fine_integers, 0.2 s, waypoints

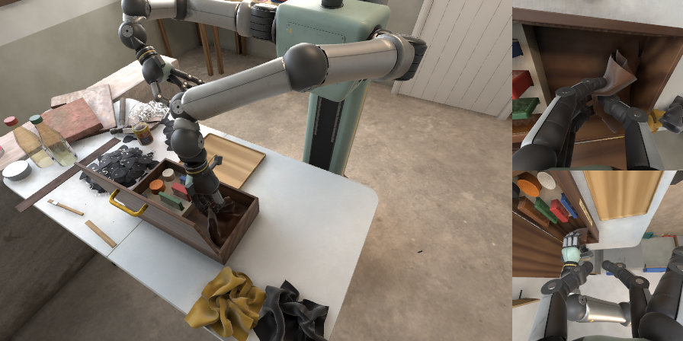R 504 -234 261, 8 74 -66, -100 4 -7, 13, tips 0 -16 145, 23 103 129, 0 14 147, -23 103 129. L 639 8 71, 4 18 -98, -17 97 17, 0, tips 0 9 145, 23 4 144, 0 -9 149, -23 0 145. Base. Camera 885 418 729, -49 -46 -74, -64 77 -4
50435,-23447,26083,-16938,17028,6817,1264,0,-1594,14492,2303,10254,12921,0,1440,14685,-2303,10257,12918,63863,779,7084,-2628,30629,2734,0,0,855,14497,2303,372,14447,0,-908,14904,-2303,34,14529,0,0,0

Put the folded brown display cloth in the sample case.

50426,-23436,26090,-16938,17025,6821,1312,0,-1634,14505,2303,10304,12889,0,1462,14690,-2303,10283,12895,64069,-215,5900,-2626,30608,2721,0,0,-191,13999,2303,389,14455,0,282,14430,-2303,212,14411,0,-1,0
